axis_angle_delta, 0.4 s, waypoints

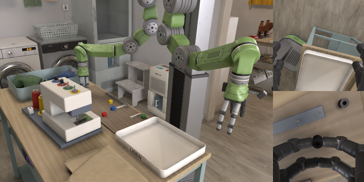R 467 -304 828, 0 0 -100, -6 -100 0, 9, tips 18 -14 130, 18 12 131, -18 5 127, -18 -6 128. L 47 586 998, 0 0 -100, 84 55 0, 126, tips 18 74 147, 18 -74 147, -18 -74 147, -18 74 147. Base. Camera 619 1169 1422, -31 -87 -39, -94 33 1

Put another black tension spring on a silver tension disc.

right position: 1.2 8.3 8.4; rotation: 0.01 -0.01 -1.00 13.1; gripper: 0.0; thumb: 0.1 0.4 -0.2; index: 0.0 -0.7 -0.4; middle: 0.0 -0.1 0.0; ring: 0.0 0.1 0.0
left position: 0.0 0.0 0.0; rotation: -0.61 -0.79 0.03 0.1
base: 0.0 0.0 0.0
